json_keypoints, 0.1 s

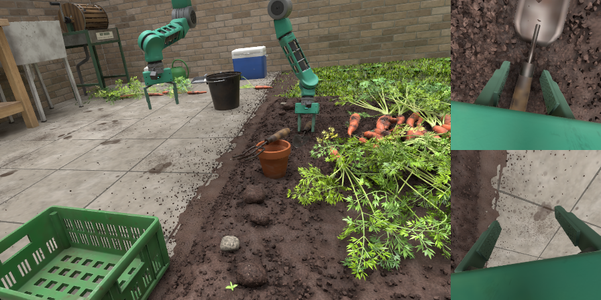R 288 -336 352, 2 1 -100, 25 -97 0, 104. L 138 316 83, 30 -17 -94, -49 -87 0, 56. Base. Camera 1549 -123 626, -92 1 -38, 7 99 -12
{"right": {"points": [284.6, -336.5, 472.3, 272.3, -275.5, 352.4, 302.8, -395.7, 352.3]}, "left": {"points": [102.6, 336.2, 196.1, 119.4, 282.9, 83.3, 157.2, 349.3, 83.4]}, "base": [0.0, 0.0, 0.000]}

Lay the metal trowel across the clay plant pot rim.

{"right": {"points": [284.0, -337.5, 472.4, 271.6, -276.8, 352.4, 302.1, -397.0, 352.4]}, "left": {"points": [101.7, 334.5, 196.1, 118.4, 281.1, 83.3, 156.1, 347.5, 83.3]}}
